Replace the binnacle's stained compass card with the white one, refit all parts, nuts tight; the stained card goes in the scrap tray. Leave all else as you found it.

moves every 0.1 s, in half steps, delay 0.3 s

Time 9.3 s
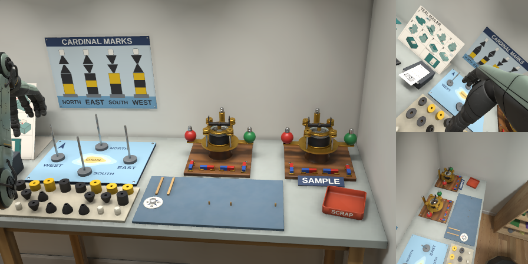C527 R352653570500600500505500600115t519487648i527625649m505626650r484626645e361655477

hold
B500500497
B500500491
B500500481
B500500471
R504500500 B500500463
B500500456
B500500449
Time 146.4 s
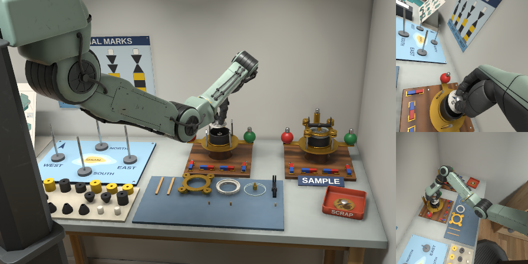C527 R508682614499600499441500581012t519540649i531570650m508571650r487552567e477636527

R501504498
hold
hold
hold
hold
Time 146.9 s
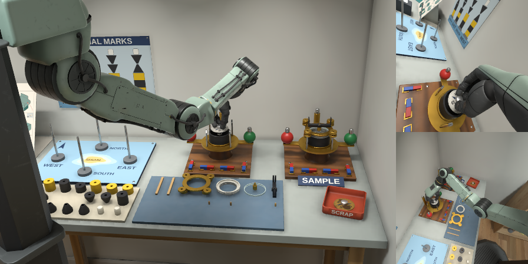C527 R508686615500600500441500581012t519540649i531570650m508571650r487552567e477637526

hold
R498514499
R498526499
R497528501
R500520500
R500510500
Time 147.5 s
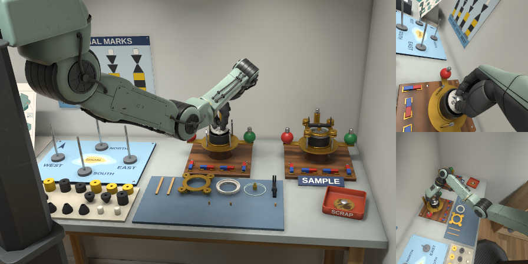C527 R508688614500600500441500581012t519540649i531570650m508571650r487552567e477637526

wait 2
R500502500t500504499i500498499m500498499
Rt499500500i500499500m500499500
Rt500499500i500501500m500501500
R500500500
R500498500t500499500i500502500m500501500
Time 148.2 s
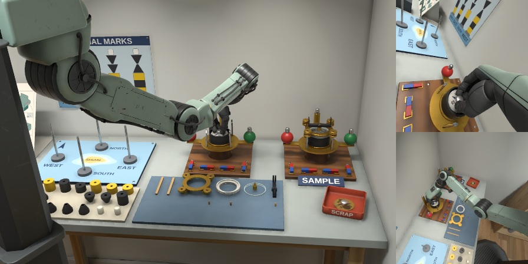C527 R508691615500600500441500581012t519539649i531571650m508571650r487552567e477638526

R500492500m500502500
R500478500t500495500i500505500m500506500r500500501
R501464498t500492500i500509500m500509500r500498506
R501452496t500490500i500511500m500510500r500497508
R501448492500504500500t500490500i500511500m500510500r500497508
R502462471500512500500t501489500i500511500m500511500r500499506
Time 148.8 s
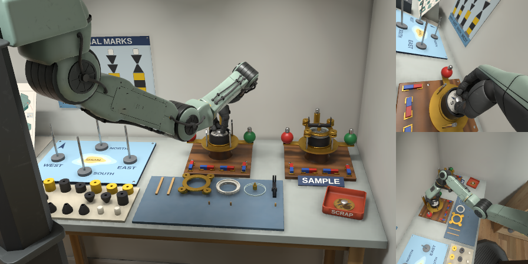C527 R508689615500600500441500581018t519536649i531574650m508574650r487552567e477638526

R503484448499520502500t501489500i500511500m500511500r500500504
R502496437499524502500t500489500i500511500m500511500
R506500427500528500500t500489500i500511500m500511500
R506506417497532501500t500489500i500511500m500511500r500500501
R504516410497536501500t500489500i500511500m500511500
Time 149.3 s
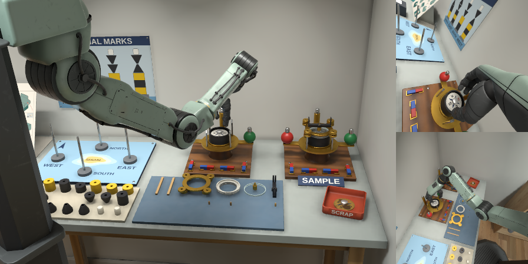C527 R508679608500600501448500586052t520520649i531591650m508591650r487548578e475644521

R505530406497538501500t500491500i500509500m500509500
R506542404499538502500
R505556408500536500500
R505562414498534499500
R504564420497532501500
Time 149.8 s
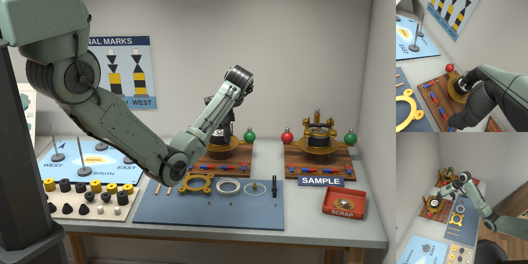C527 R510681585500600501478499598086t519504649i531609650m508609650r487548580e466661502

R505556431497526501500
R503542448498520499500
R502526467498514499500
R501512485
hold
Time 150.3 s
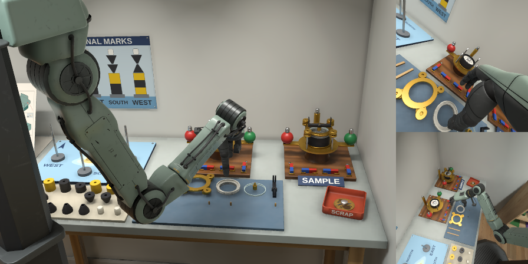C527 R511697562499600501509499600091t519501649i531611650m508611650r487548580e451673482

hold
hold
hold
hold
hold
